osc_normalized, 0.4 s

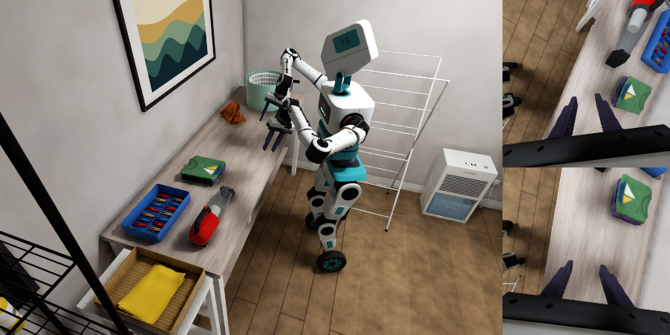R 435 -111 236, 37 0 -93, 87 -34 35, 60. L 451 149 226, 37 0 -93, 91 18 36, 40. Base. Camera 626 1407 1111, -5 -78 -62, -100 7 0

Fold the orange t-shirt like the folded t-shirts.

[0.000, 0.007, 0.000, 0.000, 0.000, 0.000, 0.07, 0.000, 0.007, 0.000, 0.000, 0.000, 0.000, 0.38, 0.002, 0.000, -0.075]
